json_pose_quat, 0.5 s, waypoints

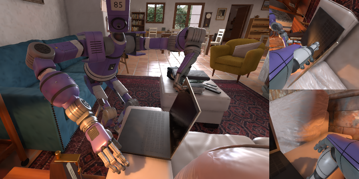R 684 -350 219, 43 48 -77, 89 -38 26, 92, tips 14 -6 124, 21 101 126, 4 101 125, -12 102 121. L 725 -11 391, 70 -3 -71, 51 72 47, 0, tips 64 -96 80, 23 -80 105, 5 -84 111, -13 -78 106. Camera 981 -541 624, -70 58 -41, 63 77 1
{"right": {"position": [0.684, -0.350, 0.219], "rotation": [0.073, -0.761, -0.550, -0.335], "gripper": 0.092, "thumb": [0.014, -0.006, 0.124], "index": [0.021, 0.101, 0.126], "middle": [0.004, 0.101, 0.125], "ring": [-0.012, 0.102, 0.121]}, "left": {"position": [0.725, -0.011, 0.391], "rotation": [0.359, 0.350, 0.856, 0.129], "gripper": 0.000, "thumb": [0.064, -0.096, 0.080], "index": [0.023, -0.080, 0.105], "middle": [0.005, -0.084, 0.111], "ring": [-0.013, -0.078, 0.106]}}

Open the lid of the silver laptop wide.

{"right": {"position": [0.684, -0.351, 0.212], "rotation": [0.061, -0.759, -0.555, -0.336], "gripper": 0.077, "thumb": [-0.001, 0.001, 0.124], "ring": [-0.012, 0.101, 0.121]}, "left": {"position": [0.761, -0.050, 0.404], "rotation": [0.483, 0.291, 0.814, 0.137], "index": [0.023, -0.080, 0.104], "ring": [-0.013, -0.079, 0.106]}}
